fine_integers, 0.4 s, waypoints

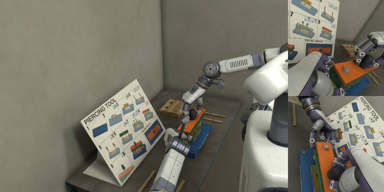R 315 -493 955, 0 0 -100, 84 55 0, 29, tips 13 25 124, 24 69 125, 6 68 124, -10 43 56, -22 42 51. L 342 -397 914, -43 -77 -47, -87 49 0, 32, tips 15 -15 124, 15 -80 126, 6 -45 63, -10 -43 56, -22 -42 51. Base. Camera 218 643 1632, 24 -86 -45, -97 -24 -6
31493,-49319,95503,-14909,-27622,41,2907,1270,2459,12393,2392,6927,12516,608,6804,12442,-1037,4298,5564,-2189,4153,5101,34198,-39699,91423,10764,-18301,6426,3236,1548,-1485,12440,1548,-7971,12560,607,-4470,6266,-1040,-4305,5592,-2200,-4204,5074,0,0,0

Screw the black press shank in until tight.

31629,-49285,95598,-1494,-31390,57,3801,1485,2072,12389,2392,7227,12516,599,7387,12459,-1033,4040,6341,-2112,3920,5780,34188,-39752,91419,10729,-18294,6410,1729,1807,-4288,11837,1777,-5074,11859,608,-4446,6328,-1054,-4335,5580,-2158,-4201,5068,4,-3,2
